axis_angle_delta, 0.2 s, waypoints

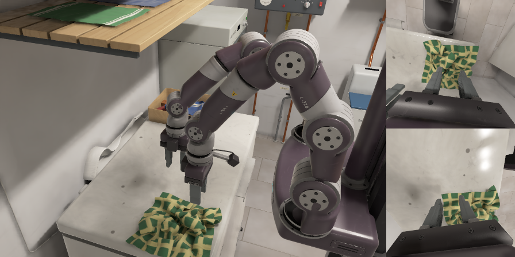R 474 22 122, -1 7 -100, -100 0 1, 40. L 346 178 172, -1 0 -100, 1 100 0, 40. Base. Camera 163 805 812, 26 -80 -54, -95 -32 2

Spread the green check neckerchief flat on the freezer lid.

right position: 0.0 -0.1 0.0; rotation: 0.98 0.20 0.01 0.1
left position: 0.0 -0.1 0.0; rotation: 0.98 0.17 -0.03 0.1
base: 0.1 2.5 0.0
